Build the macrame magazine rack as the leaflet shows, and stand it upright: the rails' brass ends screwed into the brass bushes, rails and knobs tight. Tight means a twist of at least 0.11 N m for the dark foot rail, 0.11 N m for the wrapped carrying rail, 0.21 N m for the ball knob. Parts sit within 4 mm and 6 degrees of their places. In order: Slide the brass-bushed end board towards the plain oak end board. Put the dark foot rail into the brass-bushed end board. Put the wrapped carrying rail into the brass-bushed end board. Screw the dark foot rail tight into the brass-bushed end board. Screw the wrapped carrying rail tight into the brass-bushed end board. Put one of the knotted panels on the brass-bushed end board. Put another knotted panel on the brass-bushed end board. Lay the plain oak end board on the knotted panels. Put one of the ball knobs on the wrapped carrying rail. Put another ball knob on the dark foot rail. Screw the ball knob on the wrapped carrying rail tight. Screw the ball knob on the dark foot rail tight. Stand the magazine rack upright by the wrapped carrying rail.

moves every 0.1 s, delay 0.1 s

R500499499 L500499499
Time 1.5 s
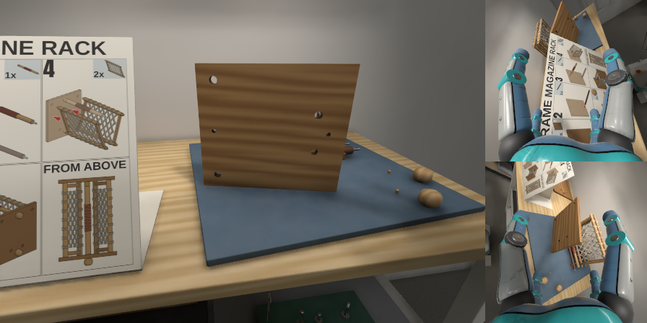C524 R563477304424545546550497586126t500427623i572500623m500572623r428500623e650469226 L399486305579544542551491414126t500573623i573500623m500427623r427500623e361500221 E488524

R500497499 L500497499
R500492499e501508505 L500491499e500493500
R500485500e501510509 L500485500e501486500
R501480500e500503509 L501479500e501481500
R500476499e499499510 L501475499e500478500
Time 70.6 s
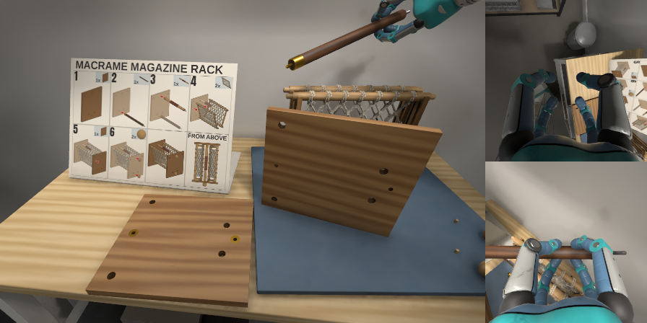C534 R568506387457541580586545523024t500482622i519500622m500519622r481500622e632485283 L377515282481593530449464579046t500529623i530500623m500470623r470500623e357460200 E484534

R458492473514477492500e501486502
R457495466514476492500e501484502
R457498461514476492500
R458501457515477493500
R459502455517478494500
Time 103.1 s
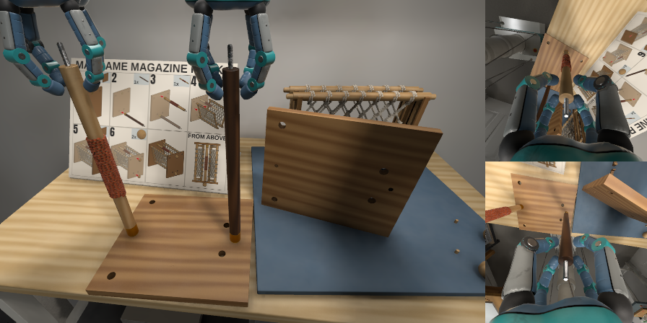C534 R497518321500600500582500443033t500476623i523500623m500523623r477500623e567450314 L449519324500600500404500527034t500524623i524500623m500476623r476500623e401471270 E484534

R501498499501480500500 L501498499500446500500
L501499499500458500500
R500499499500499500500 L500499499500479500500
hold
L500498499
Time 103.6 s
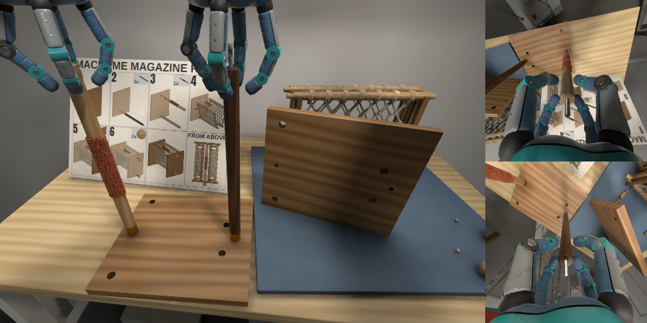C534 R497518321500600501598500478033t500476623i523500623m500523623r477500623e568451314 L449519324500600500413500451034t500524623i524500623m500476623r476500623e401471270 E484534

hold
hold
hold
R500498498
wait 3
Rt500505500i495500500m500496500r505500500 Lt500495500i495500500m500505500r504500500
L500499500
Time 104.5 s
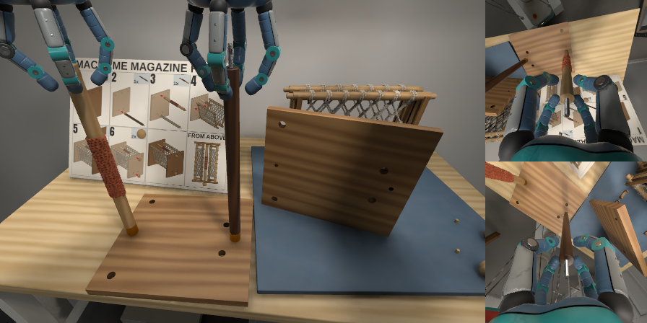C534 R497518320500600501598500478033t500477623i523500623m500523623r477500623e568451314 L449519324500600500413500451034t500524623i524500623m500476623r476500623e401471270 E484534

Rt500505500i494500500m500495500 Lt500495500i495500500m500505500r504500500
Rt500505500i494500500m500495500r505500500 Lt500495500i495500500m500505500r505500500
Rt500505500i494500500m500495500r505500500 Lt500495500i495500500m500505500
Rt500505500i494500500m500495500r505500500 Lt500495500i495500500m500505500r505500500
Rt500500499i499500499m500495500r505500500 Lt500500499i495500500m500505500r505500500
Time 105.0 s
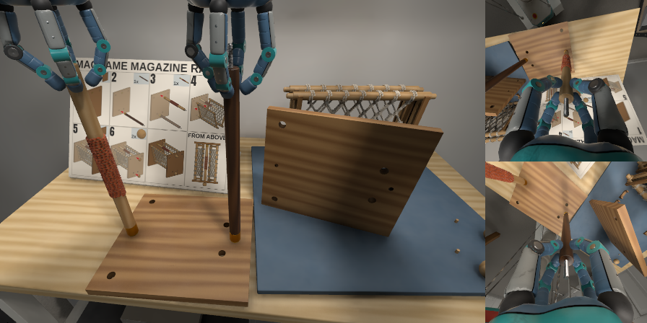C534 R497518320500600501598500478019t500484623i516500624m500516623r484500623e568451314 L449519324500600500413500451019t500516624i517500623m500484623r482500623e401471270 E484534

Rt500499500m500499500r503500500 Lt500500499i499500500m500506500r505500500
Rt500507497i489500495m500492496r508500496 Lt500498499i498500499m500502499r501500500
R501499499500504500500t500512494i482500491m500487492r513500492 L500499499500504500500t500492497i490500495m500508495r508500496
R501499499500523500500t500513494i481500491m500486492r514500492e500495499 L500499499500523500500t500487494i483500491m500514491r514500492
R501498499500543500500i483500491 L500498499500544500500m500515491r514500492
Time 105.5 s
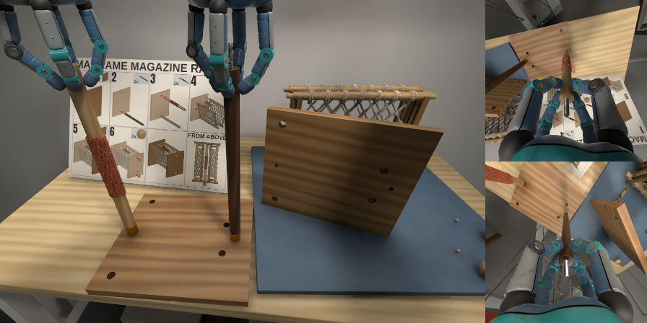C534 R497518320500600501596500472015t500485623i515500623m500514623r486500623e568451314 L449519324500600500410500457016t500516623i515500623m500486623r486500623e401471270 E484534

R501498499500552500500t500511495 L500498499500553500500
R500498499500554500500e499492498 L500498499500555500500
R501498499500554500500t500512494i481500490m500485492r516500491 L500498499501555500500m500514493
R501498498500554500500t500514492i480500488m500483490r518500489 L500498499501555500500
R501498498500555500500t500512494i482499491m500485492r516499491e499493498 L501498499500556500500
